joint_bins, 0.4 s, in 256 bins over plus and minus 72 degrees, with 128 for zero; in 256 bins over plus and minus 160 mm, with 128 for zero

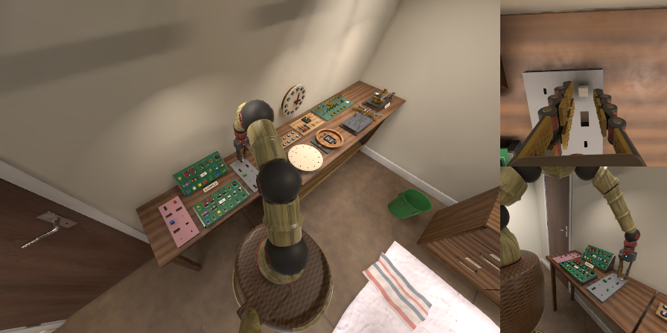R joints 26 38 32 69 0 41 -25, 637 -289 56, 0 0 -100, -1 -100 0, 28. Torso joints 276. Base. Camera 36 141 959, 45 -38 -81, -64 -77 0

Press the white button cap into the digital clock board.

128 130 129 127 128 126 128 54 128 128 128 128
